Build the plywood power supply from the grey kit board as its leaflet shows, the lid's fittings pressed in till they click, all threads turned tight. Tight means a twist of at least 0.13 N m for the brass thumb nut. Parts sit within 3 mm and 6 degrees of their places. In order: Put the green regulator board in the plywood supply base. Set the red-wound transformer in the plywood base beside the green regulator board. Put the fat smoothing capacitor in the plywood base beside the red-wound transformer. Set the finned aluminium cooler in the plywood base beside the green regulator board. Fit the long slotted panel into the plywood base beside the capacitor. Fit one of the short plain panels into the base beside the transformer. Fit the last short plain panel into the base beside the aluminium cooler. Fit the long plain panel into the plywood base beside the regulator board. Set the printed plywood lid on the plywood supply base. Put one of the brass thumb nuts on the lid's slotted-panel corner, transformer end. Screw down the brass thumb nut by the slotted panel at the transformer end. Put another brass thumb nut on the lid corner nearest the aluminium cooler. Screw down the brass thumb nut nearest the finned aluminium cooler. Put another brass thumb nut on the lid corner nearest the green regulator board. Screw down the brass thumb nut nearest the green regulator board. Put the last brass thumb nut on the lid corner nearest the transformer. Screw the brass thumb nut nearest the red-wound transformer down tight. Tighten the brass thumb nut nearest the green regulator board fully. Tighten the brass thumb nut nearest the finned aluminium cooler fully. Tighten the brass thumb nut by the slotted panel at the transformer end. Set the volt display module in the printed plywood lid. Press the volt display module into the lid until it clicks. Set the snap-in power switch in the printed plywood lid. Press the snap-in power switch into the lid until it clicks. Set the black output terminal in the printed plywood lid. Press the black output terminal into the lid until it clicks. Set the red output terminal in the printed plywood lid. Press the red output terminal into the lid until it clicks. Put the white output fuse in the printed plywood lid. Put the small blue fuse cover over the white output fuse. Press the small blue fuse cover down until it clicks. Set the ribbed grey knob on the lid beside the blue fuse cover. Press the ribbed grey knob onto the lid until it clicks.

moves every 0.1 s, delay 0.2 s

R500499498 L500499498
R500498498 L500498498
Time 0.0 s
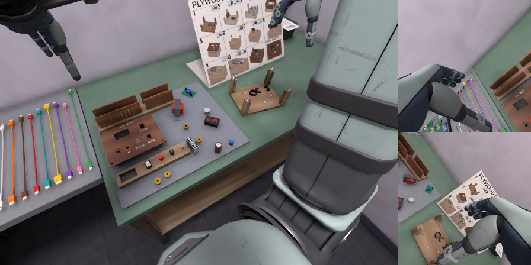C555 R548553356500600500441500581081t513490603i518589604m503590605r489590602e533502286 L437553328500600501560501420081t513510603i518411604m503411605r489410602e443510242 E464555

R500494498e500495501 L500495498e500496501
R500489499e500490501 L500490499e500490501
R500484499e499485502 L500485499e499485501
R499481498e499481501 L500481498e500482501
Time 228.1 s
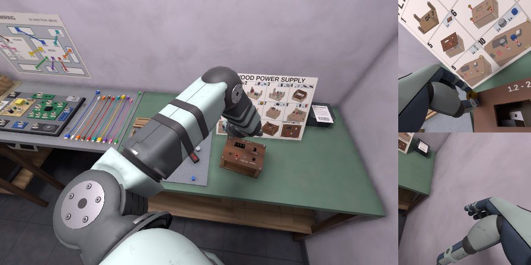C552 R631554207500600500568500573081t513490603i518589604m503590605r489590602e559502209 L532668380499600504519504402005t512474604i515450606m506462559r491465552e509564328 E543552

Lt499486497i502514496
Lt500486497
Li499514495
Lt496498499i503501499
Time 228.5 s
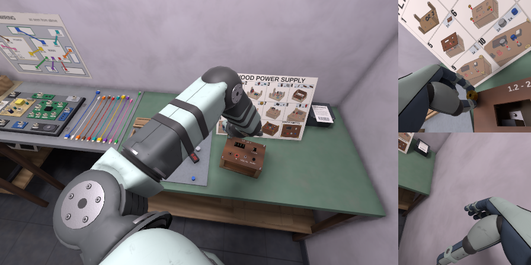C552 R631554207500600500568500573081t513490603i518589604m503590605r489590602e559502209 L532668380499600504519504402003t508472605i520451606m506462559r491465552e509564328 E543552

Lt495501500i504499500
Lt496502500i503497500
Lt501505500i499495500
Lt507506500i493494500
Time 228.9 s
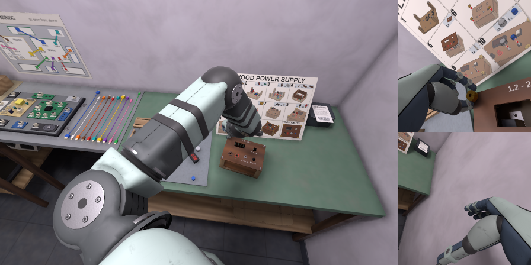C552 R631554207500600500568500573081t513490603i518589604m503590605r489590602e559502209 L532668380499600504519504402001t502471604i525452606m506462559r491465552e509564328 E543552

Lt512506500i489494500
Lt511503500i489498500
Lt507498499i494503499
Lt503491498i499510498
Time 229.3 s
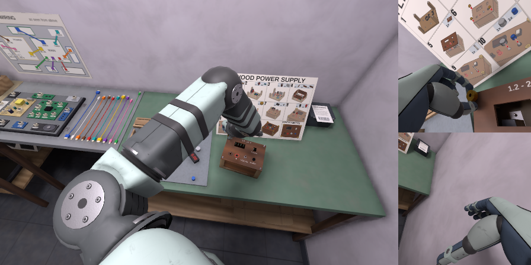C552 R631554207500600500568500573081t513490603i518589604m503590605r489590602e559502209 L532668380499600504519504402011t510477605i517445606m506462559r491465552e509564328 E543552

Lt501486497i501514497
Lt498487497i502513496
hold
Lt498488497i503512496
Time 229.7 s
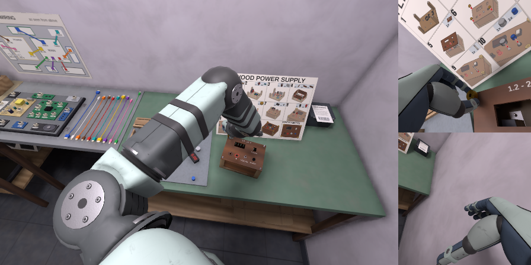C552 R631554207500600500568500573081t513490603i518589604m503590605r489590602e559502209 L532668380499600504519504402006t514474604i513449606m506462559r491465552e509564328 E543552

hold
Lt498487497i503513496
Lt498486497
Lt499486497i502514496
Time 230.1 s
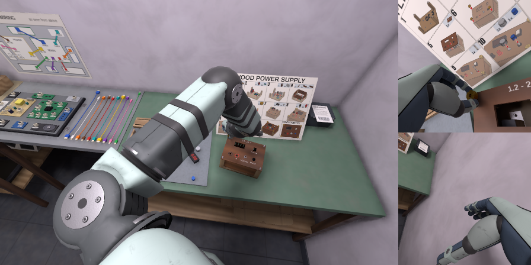C552 R631554207500600500568500573081t513490603i518589604m503590605r489590602e559502209 L532668380499600504519504402005t512474604i515450606m506462559r491465552e509564328 E543552

Lt500485497
hold
Lt496497499i502503499
Lt495500499i504500499
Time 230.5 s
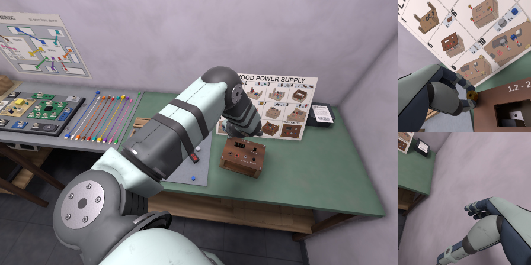C552 R631554207500600500568500573081t513490603i518589604m503590605r489590602e559502209 L532668380499600504519504402002t507472605i521451606m506462559r491465552e509564328 E543552

Lt495501499i505499499
Lt499504500i502497500
Lt505506500i496495500
Lt510507500i490494500
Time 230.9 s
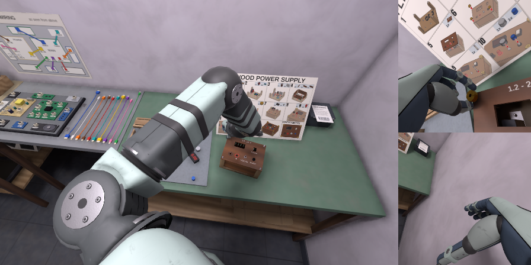C552 R631554207500600500568500573081t513490603i518589604m503590605r489590602e559502209 L532668380499600504519504402002t502472604i525451605m506462559r491465552e509564328 E543552

Lt512505500i488496500
Lt509500500i492500500
Lt505493499i497507499
Lt502487498i501513497
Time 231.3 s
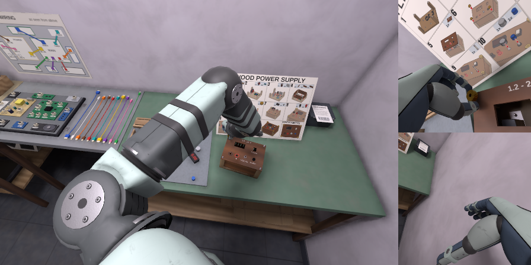C552 R631554207500600500568500573081t513490603i518589604m503590605r489590602e559502209 L532668380499600504519504402012t512478604i515445606m506462559r491465552e509564328 E543552

Lt500486497i501514496
Lt498488497i502512496
Lt497488497i502512496
Li503512496
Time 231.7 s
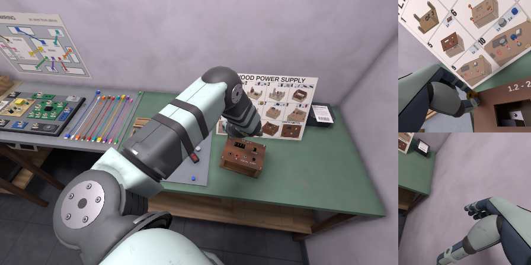C552 R631554207500600500568500573081t513490603i518589604m503590605r489590602e559502209 L532668380499600504519504402006t514474604i513450605m506462559r491465552e509564328 E543552

Lt498487497i503513496
Lt498487497i503513496
Lt498486497
Lt499485497i501514496
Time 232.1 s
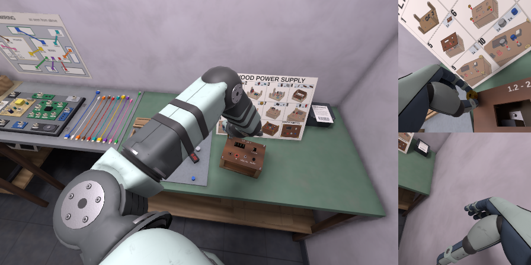C552 R631554207500600500568500573081t513490603i518589604m503590605r489590602e559502209 L532668380499600504519504402005t511474605i516450606m506462559r491465552e509564328 E543552

hold
hold
Lt502492498i500508497
Lt497498499i503502498
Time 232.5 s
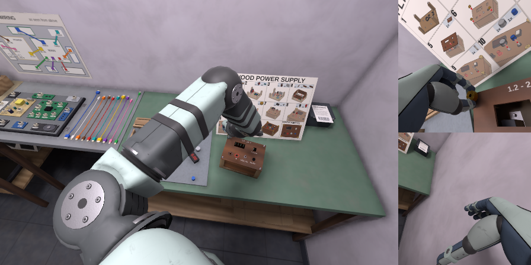C552 R631554207500600500568500573081t513490603i518589604m503590605r489590602e559502209 L532668380499600504519504402002t506472605i521452606m506462559r491465552e509564328 E543552

Lt494501499i505499499
Lt496503500i502497500
Lt502506500i498495500
Lt508507500i492494500
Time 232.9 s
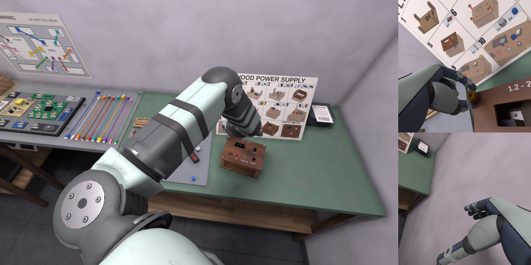C552 R631554207500600500568500573081t513490603i518589604m503590605r489590602e559502209 L532668380498600504519504402001t502471604i525452605m506462559r491465552e509564328 E543552

Lt511505500i489495500
Lt499499500i501500500
Lt501500500i498499500m500501502r500501501
Lt503500500i497498500m500501504r500501503
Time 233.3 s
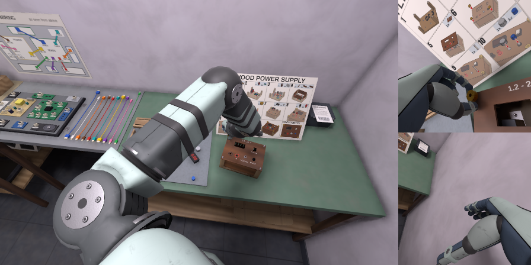C552 R631554207500600500568500573081t513490603i518589604m503590605r489590602e559502209 L532668380499600504519504402011t510478604i517445606m506462559r491465552e509564328 E543552

Lr500501503
Lt504494500i495501500
Lt501494500i498504500
Li499505500
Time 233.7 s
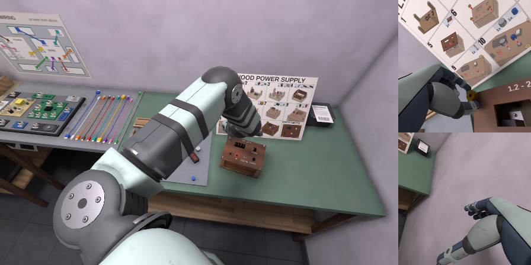C552 R631554207500600500568500573081t513490603i518589604m503590605r489590602e559502209 L532668380499600504519504402011t512477605i515444606m506463562r491466555e509564328 E543552

Lt500500499i500506500
hold
Lt501493498i501505498m500500499
Lt501488497i501508497m500500497r500500498
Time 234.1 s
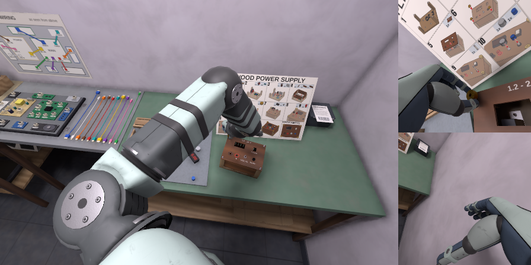C552 R631554207500600500568500573081t513490603i518589604m503590605r489590602e559502209 L532668380499600504519504402007t512475605i513448606m506463563r491466555e509564328 E543552

Lt502486497i502509497
L499499499500504500500m500500497r500500497
L499499500500510500500i501509497m500500497
L499499501500519500500t501489497i501511496r500500498
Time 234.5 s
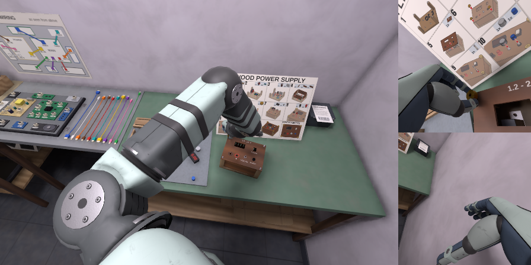C552 R631554207500600500568500573081t513490603i518589604m503590605r489590602e559502209 L532668380499600503518504402005t512473604i513449606m506463560r491466553e509564328 E543552

L499499501500529500500m500500497r500500498
L499499500500534499500
L499499500500535499500i502510497m500500497r500500498
L499500500500536499500
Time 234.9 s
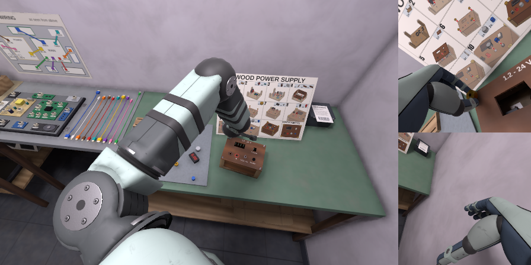C552 R631554207500600500568500573081t513490603i518589604m503590605r489590602e559502209 L532668380499600504485504401005t513473605i513449605m506463557r491466551e506560330 E543552

L499500500500536500500m500500498r500499498
L500499500500536500500
L500500500499536499500m500499498r500499498
L500500500499531499500
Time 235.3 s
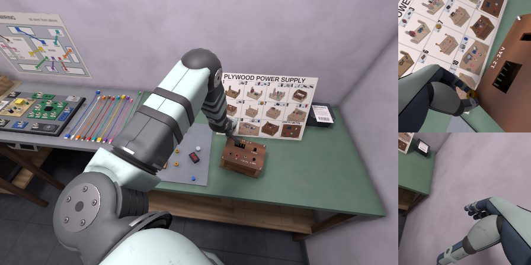C552 R631553207500600500568500573081t513490603i518589604m503590605r489590602e559502209 L532668380501600504439504421005t513473605i514449606m506463554r491466549e499557334 E543552

L499499500500522499500
L500499499500515500500
L500500499500512500500r500499499
L500499499500511500500
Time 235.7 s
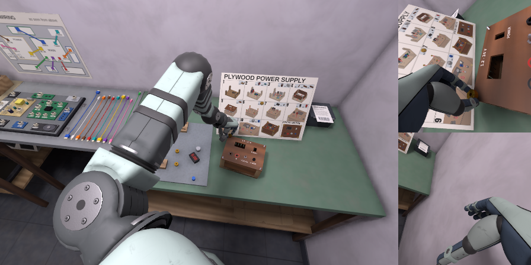C552 R631553207500600500568500573081t513490603i518589604m503590605r489590602e559502209 L532668380503600503413504451005t513473605i514449606m506462553r491465547e494561337 E543552

L499499499500512500500
L499500499500517500500
L500500500499526499500
L500500500499527499500
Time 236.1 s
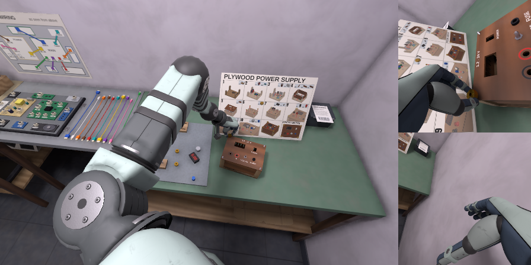C552 R631554207500600500568500573081t513490603i518589604m503590605r489590602e559502209 L532668380503600503405504468005t513473605i514449606m506462553r491464546e493564338 E543552

L499499499500521500500
L499499499500515500500
L500499499500512500500
L500499499500511500500
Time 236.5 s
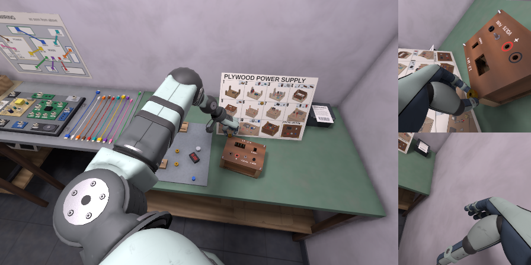C552 R631553207500600500568500573081t513490603i518589604m503590605r489590602e559502208 L532668380504600501400504501005t513473605i513448606m506462553r491464546e489572340 E543552

L500499499500511499500
L500499499500513499500t498489497i501511496
L500499499500516500500
L499499500500513500500
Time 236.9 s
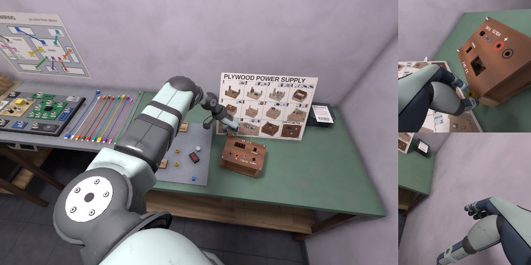C552 R631553207500600500568500573081t513490603i518589604m503590605r489590602e559502209 L532668380504600500402504518005t514473605i513448606m506462553r491464546e487578341 E543552

hold
hold
hold
hold
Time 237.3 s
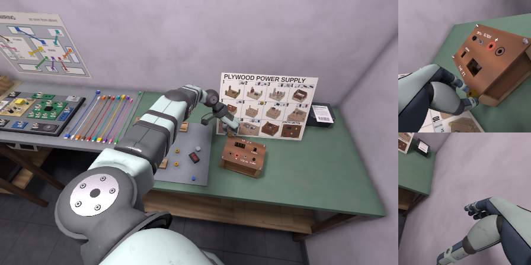C552 R631553207500600500568500573081t513490603i518589604m503590605r489590602e559502209 L532668380504600499405504532004t513472605i513448606m506462553r491464546e483589341 E543552

Lt499495499i501506499
Lt500499500i500500501
Lt500501500i500499500
hold
Lt500501500i500500499
Lt500501500i500499500
Lt500506499i500495499m500500501
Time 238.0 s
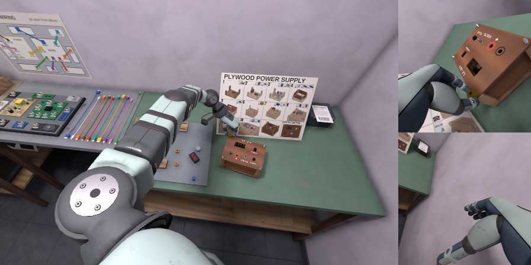C552 R631553207500600500568500573081t513490603i518589604m503590605r489590602e559502209 L532668380504600499405504532007t514473605i513446606m506462552r491464546e483589341 E543552

Lt499508499i500493499m500500502r500501504
Lt499506500i500495500m500502506
Lt499503500i500498500m500502506r500501504
L499498498m500501506r500501505
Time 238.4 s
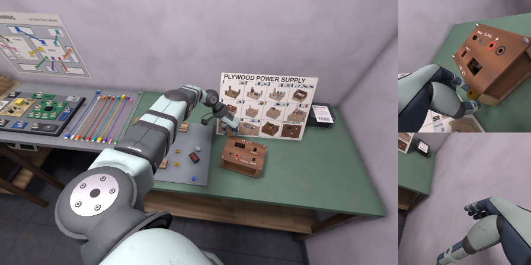C552 R631553207500600500568500573081t513490603i518589604m503590605r489590602e559502209 L532668380504600499405504532015t513479604i513441605m506462554r491465548e482589341 E543552

L500496498i500501500m499500504
L499491497m499499503r500501504
L497484496r500500502
L490482492500497500500
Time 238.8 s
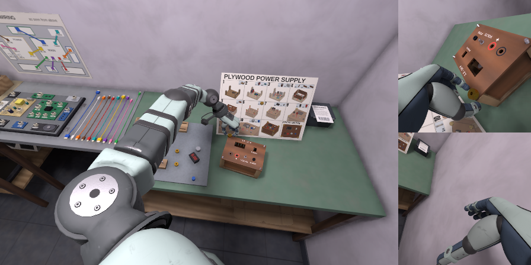C552 R631553207500600500568500573081t513490603i518589604m503590605r489590602e559502208 L532667380504600499405504532016t513481604i513440605m505464561r491466554e483588341 E543552

L477486487500492501500
L465489483500488501500
L455494479500485501500
L448498475500482501500
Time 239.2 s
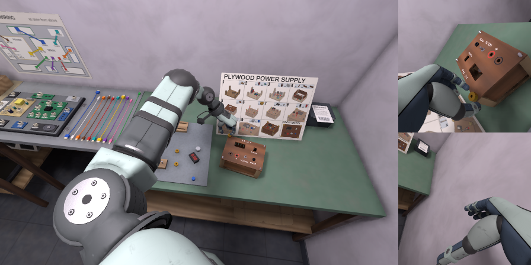C552 R631553207500600500568500573081t513490603i518589604m503590605r489590602e559502208 L526661377503600500403503525016t513481604i513440605m505463562r491466555e486574341 E543552

L444499473500481501500
L442499472499480502500
L441500471499479502500e482487502
L442500472499480501500e478493504
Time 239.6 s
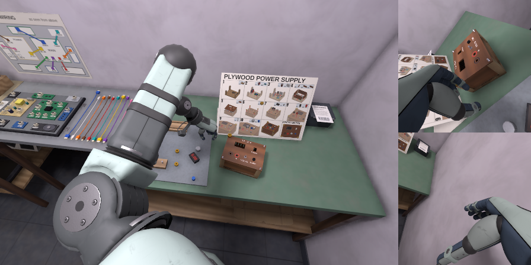C552 R631553207500600500568500573081t513490603i518589604m503590605r489590602e559502209 L505660367503600501400503499016t513481604i513440605m505463562r491466555e486558340 E543552

L444499473499480501500
L449499475499482501500
L463499482499487501500
L479500489499493500500
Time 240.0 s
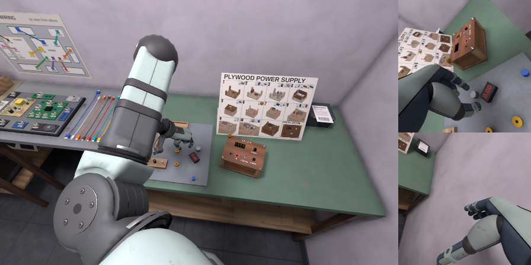C552 R631554207500600500568500573081t513490603i518589604m503590605r489590602e560503209 L481660356501600501405501469016t513481604i513440605m505463562r491466555e476554341 E543552

L492500495500497500500
hold
hold
hold
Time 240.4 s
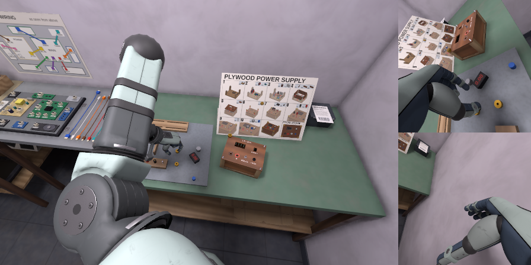C552 R631554207500600500568500573081t513490603i518589604m503590605r489590602e560503209 L473660352500600501409501460016t513481604i513440605m505463562r491466555e469554342 E543552

hold
L499499499
hold
hold
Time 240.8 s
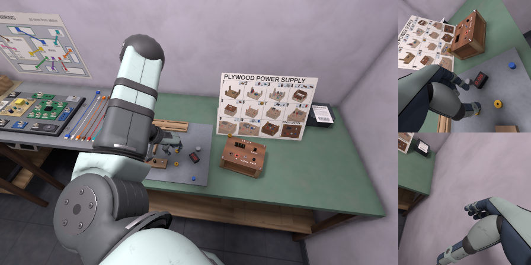C552 R631554207500600500568500573081t513490603i518589604m503590605r489590602e560503209 L473660352500600500409500460016t513481604i513440605m505463562r491466555e469554342 E543552

L500499499
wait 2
L499503498
L499510498
L499522499
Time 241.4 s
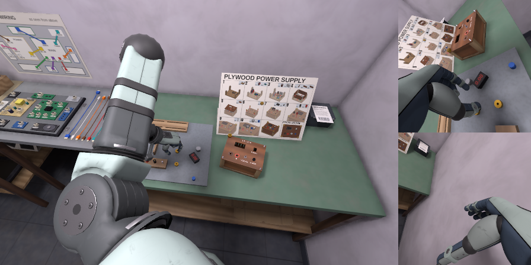C552 R631554207500600500568500573081t513490603i518589604m503590605r489590602e560503209 L473660352500600500408500460016t513481604i513440605m505463562r491466555e469554342 E543552

L500533500499499500500
L500537500
L499535499
L499531498
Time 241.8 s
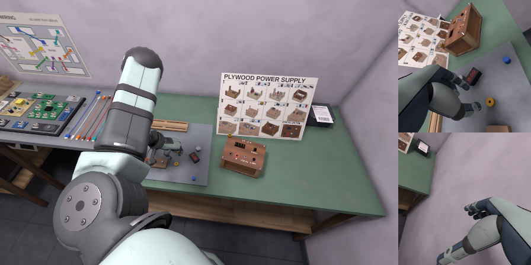C552 R631554207500600500568500573081t513490603i518589604m503590605r489590602e560503209 L473671352500600499409500459016t513481604i513440605m505463562r491466555e467562344 E543552

L500526498
L500517499
L500509499
L500504499
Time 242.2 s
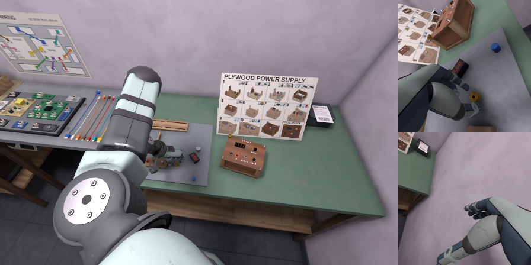C552 R631554207500600500568500573081t513490603i518589604m503590605r489590602e560503209 L473683351500600499409500459016t513481604i513440605m505463562r491466555e464574345 E543552

hold
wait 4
L501499499
hold
hold
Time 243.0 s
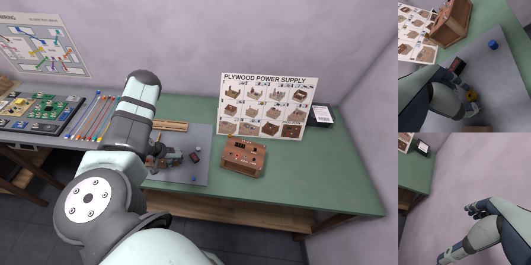C552 R631554207500600500568500573081t513490603i518589604m503590605r489590602e560503209 L473685352500600499409500459016t513481604i513440605m505463562r491466555e464577345 E543552

hold
Lt500497500i500504500
Lt500495500i500505500
Li500506500
Lt500496500i500506500
Lt500496500i500506500
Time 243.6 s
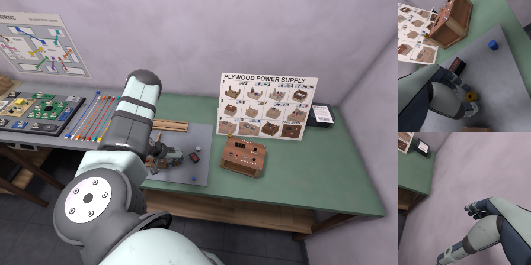C552 R631554207500600500568500573081t513490603i518589604m503590605r489590602e560503209 L473685352500600499409500459013t513478604i513443606m505463562r491466555e464576345 E543552

Li501506500
Lt499500500i500504500
Lt500496499i501505498
Lt501491497i501509496m500500497r500500498
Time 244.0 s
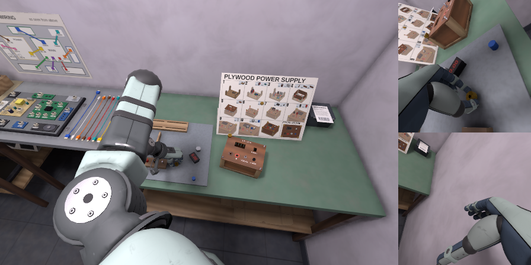C552 R631554207500600500568500573081t513490603i518589604m503590605r489590602e560503209 L473685352500600499409500459007t513475605i513448606m505463562r491466555e464576345 E543552

Lt501489496i501509496
L499499499t501488497i501509497r500500497
L499497499t501489497m500500497
L500491499r500500498
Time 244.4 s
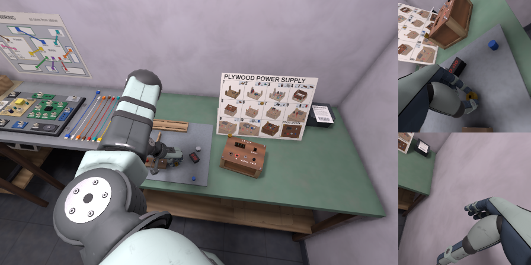C552 R631554207500600500568500573081t513490603i518589604m503590605r489590602e560503209 L473685352500600499409500459006t513475604i513450605m505463560r491466554e464576345 E543552

L500482499i502510497r500500498
L500471499m500500497r500500498
L500460499
L507457500500498500500r500499498
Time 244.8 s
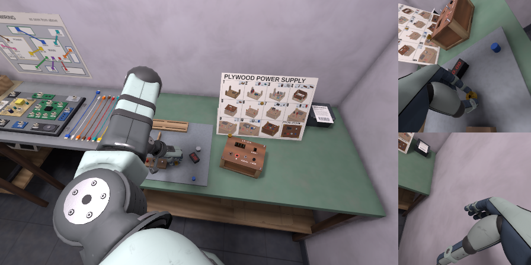C552 R631554207500600500568500573081t513490603i518589604m503590605r489590602e560503209 L473682351500600499409500459005t513474604i513449605m505463557r491466551e464573345 E543552

L518460501500494500500m500500498r500499498e525461491
L533471503500490501500
L549485505500486501500
L557496507500484500500m500499499r500499498
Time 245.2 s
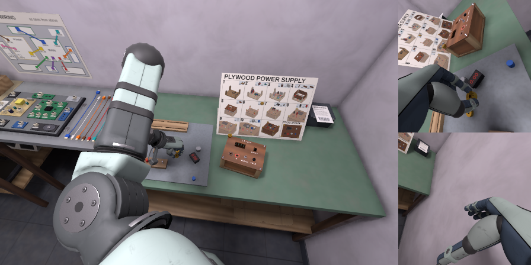C552 R631553207500600500568500573081t513490603i518589604m503590605r489590602e560502209 L477665352500600500410500456005t513474604i514449605m505463555r491465549e470557343 E543552

L558499507501483500500
L557499507501483500500
L559499506500482500500
L560499507500481500500
